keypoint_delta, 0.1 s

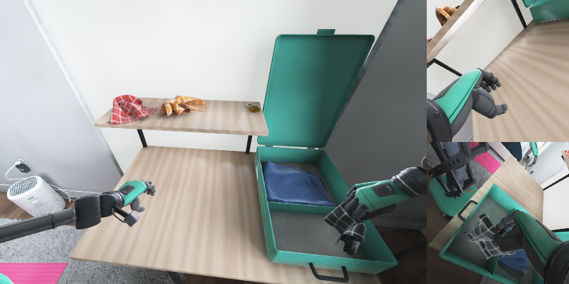R 449 486 239, 15 99 -2, -98 15 10, 0, tips 16 46 122, 21 60 125, 4 60 125, -13 54 122, -28 56 109. L -249 546 332, 5 98 20, -31 20 -93, 44, tips 15 -17 124, 21 -77 125, 4 -77 125, -13 -77 122, -28 -79 110. Base. Head 6 37. Camera 675, 0 63 78, 100 0 0

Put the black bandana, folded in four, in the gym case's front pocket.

R507521500505498499505499499t502520491i499484494m500492496r500500500l500501500 L500500500499501496501499504t500500500i500500500m500500500r500500500l500500500 B500500500 E500501
